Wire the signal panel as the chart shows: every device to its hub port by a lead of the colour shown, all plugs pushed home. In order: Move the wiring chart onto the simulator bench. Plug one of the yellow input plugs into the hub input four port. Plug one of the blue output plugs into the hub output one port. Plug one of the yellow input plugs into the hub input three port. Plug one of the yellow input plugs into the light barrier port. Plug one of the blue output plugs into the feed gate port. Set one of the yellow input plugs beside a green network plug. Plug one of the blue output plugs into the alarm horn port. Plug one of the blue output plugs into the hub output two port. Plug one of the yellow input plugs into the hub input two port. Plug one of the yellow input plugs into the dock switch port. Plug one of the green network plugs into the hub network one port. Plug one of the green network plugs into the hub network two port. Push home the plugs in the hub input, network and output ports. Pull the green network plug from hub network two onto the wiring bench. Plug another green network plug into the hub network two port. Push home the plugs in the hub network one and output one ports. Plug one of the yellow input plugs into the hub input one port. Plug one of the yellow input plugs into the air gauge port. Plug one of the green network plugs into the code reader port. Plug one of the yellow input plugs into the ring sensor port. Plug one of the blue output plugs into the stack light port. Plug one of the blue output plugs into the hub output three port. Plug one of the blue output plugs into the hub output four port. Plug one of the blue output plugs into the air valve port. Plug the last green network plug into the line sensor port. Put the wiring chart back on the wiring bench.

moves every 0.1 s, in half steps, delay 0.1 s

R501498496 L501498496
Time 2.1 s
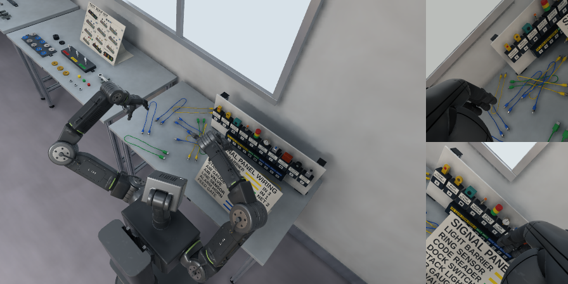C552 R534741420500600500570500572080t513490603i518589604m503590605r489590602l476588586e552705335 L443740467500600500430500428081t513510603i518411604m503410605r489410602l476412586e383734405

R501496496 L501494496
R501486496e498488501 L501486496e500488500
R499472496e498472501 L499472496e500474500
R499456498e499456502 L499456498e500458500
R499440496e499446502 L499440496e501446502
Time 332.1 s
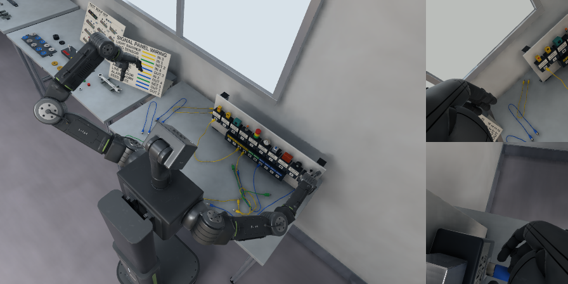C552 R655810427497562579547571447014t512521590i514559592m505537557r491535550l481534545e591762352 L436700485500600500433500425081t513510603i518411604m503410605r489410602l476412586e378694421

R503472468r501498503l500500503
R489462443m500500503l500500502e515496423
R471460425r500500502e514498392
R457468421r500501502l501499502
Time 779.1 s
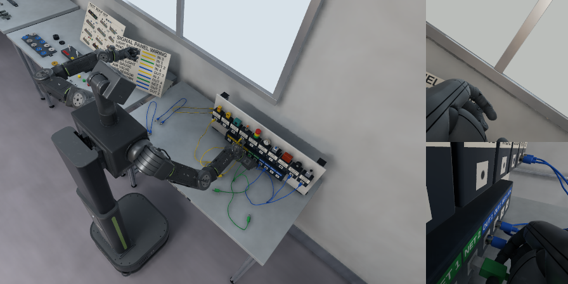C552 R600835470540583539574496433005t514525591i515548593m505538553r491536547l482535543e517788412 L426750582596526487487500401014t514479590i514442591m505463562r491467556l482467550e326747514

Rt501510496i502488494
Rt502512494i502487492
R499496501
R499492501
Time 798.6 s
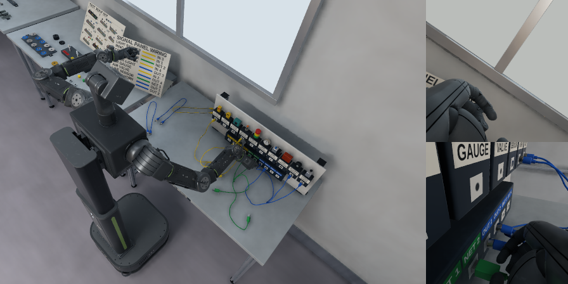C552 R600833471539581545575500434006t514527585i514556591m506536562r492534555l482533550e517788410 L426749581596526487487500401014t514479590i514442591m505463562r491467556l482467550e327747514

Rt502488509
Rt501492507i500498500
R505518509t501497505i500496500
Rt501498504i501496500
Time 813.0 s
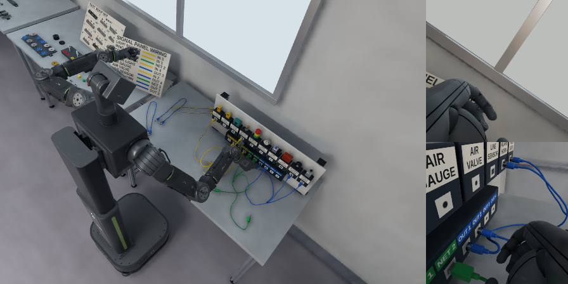C552 R594827465536581547575505434010t514523590i515556591m505537562r492534555l482533550e516790399 L426750582596526487487500401014t514479590i514442591m505463562r491467556l482467550e326747514

R509508510t500499501i500500501m500500501r500500501l500500501
Rt500501500i500498500
Rt501505499i501495499m500500498r500500498l500500498
Rt500500501i500500501m500500501r499500500l501500500
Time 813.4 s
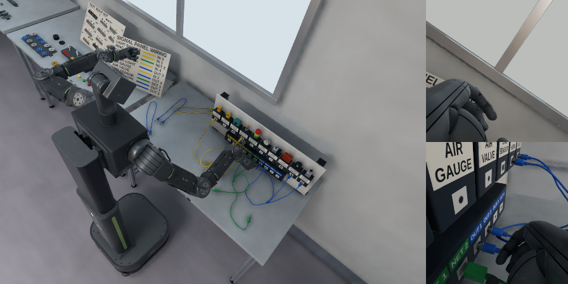C552 R597829468536581547575505434008t514525590i515554591m505537562r492534556l482533550e516789403 L426750582596526487487500401014t514479590i514442591m505463562r491467556l482467550e326747514

Rt500499501m500500501r500500501l500500501
R501502499r500500501l500500501
R500508500
R501518501
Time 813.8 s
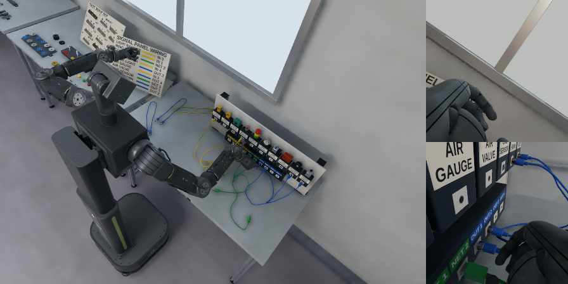C552 R597829468536581547575505434007t515525591i515554592m505537562r492534556l482533550e516789403 L426750582596526487487500401014t514479590i514442591m505463562r491467556l482467550e326747514

R501526501
R503528503
R501522501
hold
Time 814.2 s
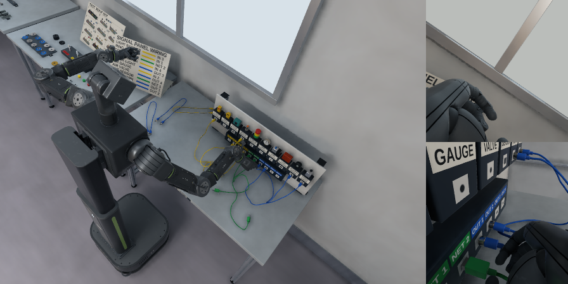C552 R597833468536581547575505434007t514525591i515554592m505537562r492534555l482533550e516790405 L426750582596526487487500401014t514479590i514442591m505463562r491467556l482467550e326747514

hold
Rt500504500i500497500
Rt500506500i500495500
Ri501494500
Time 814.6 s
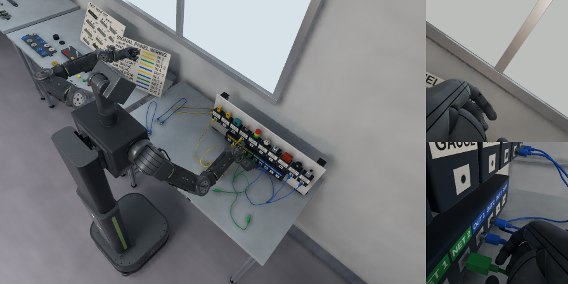C552 R597834469536581547575505434006t515526591i515553592m505537562r492534555l482533550e516790406 L426750582596526487487500401014t514479590i514442591m505463562r491467556l482467550e326747514

Ri501494500
Ri501494500
Rt500498499i500499499
Rt501502498i501496497m500500499r500500499l500500499
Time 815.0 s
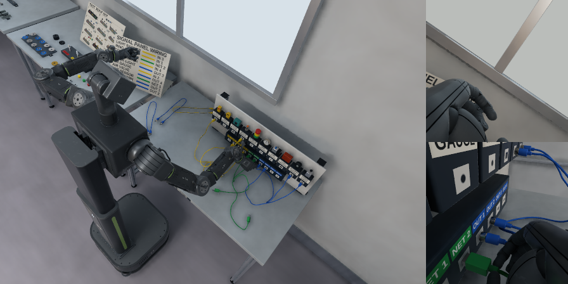C552 R597834469536581547575505434000t515530591i516547593m505537562r492534555l482533550e516790406 L426750582596526487487500401014t514479590i514442591m505463562r491467556l482467550e326747514

Rt501507496i501493495m500500497r500500497l500500498
Rt501510495i502491495l501500498
Ri502490494m500500497l501501498
Rm500500497r500500498l501501498
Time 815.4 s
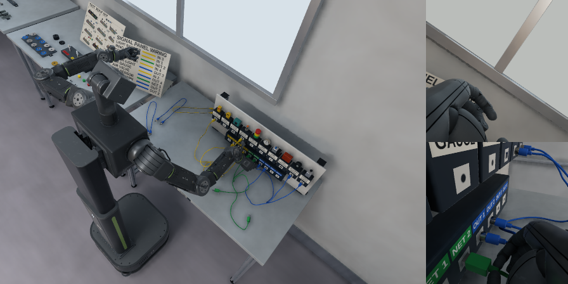C552 R597834469536581547575505434000t515531590i517546591m505537560r492534553l482533548e516790406 L426750582596526487487500401014t514479590i514442591m505463562r491467556l482467550e326747514

Rr500500498
Rt501509496m500500497r500500498l500500498
Rr500500498l500500498
R500498497
Rm500500498r500500498l500500498
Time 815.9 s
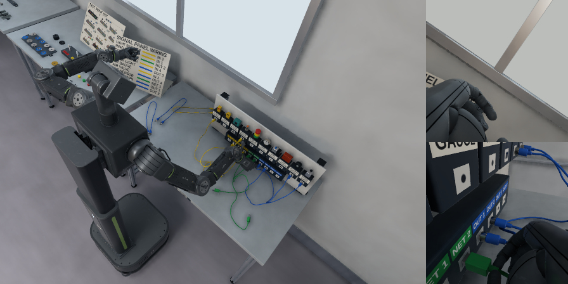C552 R597834469536581547575505434000t515531590i516545591m505537556r492534550l482534545e516790406 L426750582596526487487500401014t514479590i514442591m505463562r491467556l482467550e326747514

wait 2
Rm500501498r500501499l500501499
hold
R499498499
hold
Rr500501499
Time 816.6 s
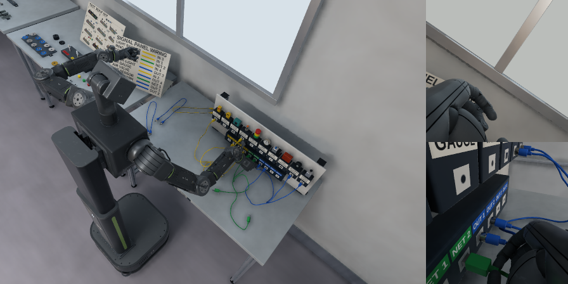C552 R597834469536581547575505434000t515531590i516545591m506538552r492535548l482535543e516790406 L426750582596526487487500401014t514479590i514442591m505463562r491467556l482467550e326747514

hold
hold
R500498500
R503498503
R504498504
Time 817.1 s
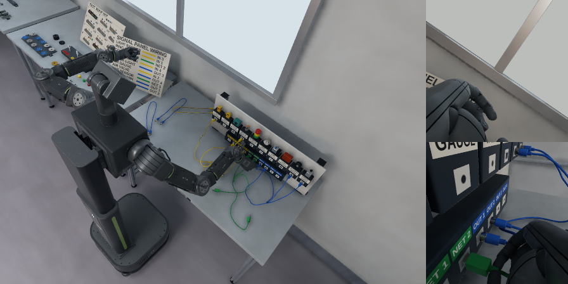C552 R597834469536581547575505434000t515531590i516545591m506538552r492535547l482535543e516790406 L426750582596526487487500401014t514479590i514442591m505463562r491467556l482467550e326747514

R505498506
R508498509
R508498512
R509498513
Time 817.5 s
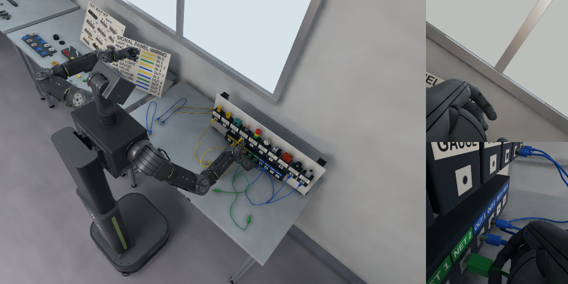C552 R598834469536581546575505434000t514531590i516545591m506538552r492535547l482535543e516789407 L426749582596526487487500401014t514479590i514442591m505463562r491467556l482467550e326747514

R509498513
hold
R507498507
hold
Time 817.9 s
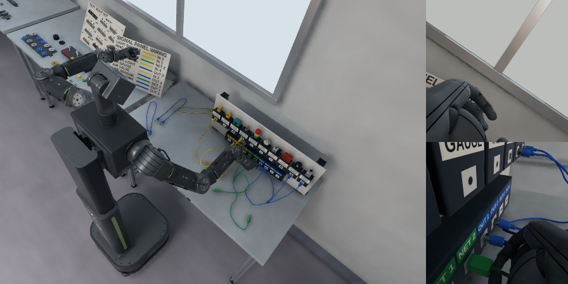C552 R599834470536581546575505434000t514531589i516545591m506538552r492535547l482535543e516789408 L426749582596526487487500401014t514479590i514442591m505463562r491467556l482467550e327747514

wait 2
R504498507i502491496r499501500
R501498504t501505497i501495497m500499502r500500501l500500501
R500498503t501499500i500503500m500498506r500499505l501499505
R497498500t501494501i499508501m500500507l500499504
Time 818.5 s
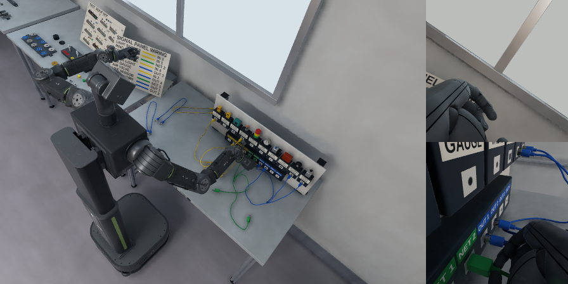C552 R598834470536581547575505434000t514531589i516546591m506537554r492536548l482535543e516789408 L426749582596526487487500401014t514479590i514442591m505463562r491467556l482467550e327747514

R497496497t501493501i499508501m500501506r500499506l500499505
R496496496t501493502i499508502m500500504
Rt500497501i499506502m500499503r500499503l501499502
R499496493m500500502l500500501
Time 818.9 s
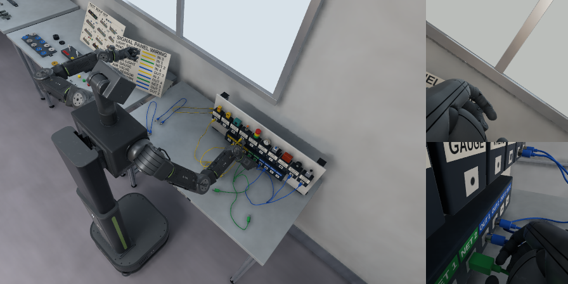C552 R598834471536581547575505434008t515524591i515555592m506537561r492534554l482533549e516789408 L426750582596526487487500401014t514479590i514442591m505463562r491467556l482467550e326747514

R496480490t499501500i500499500l500500501e508496485
R491460484t499497499i500502499
R476448468
R461448451t500497500
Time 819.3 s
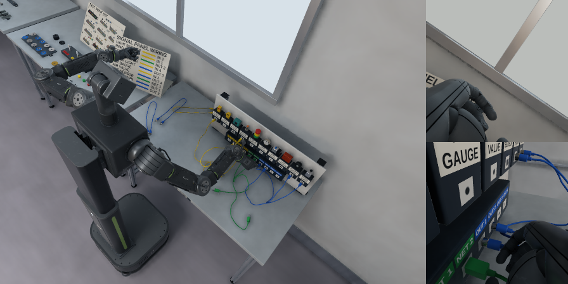C552 R597831469536581547575505434011t514523590i514557592m506537562r492533555l482533550e517789405 L426750582596526487487500401014t514479590i514442591m505463562r491467556l482467550e326747514

R464462454
R475476469
hold
R496496496
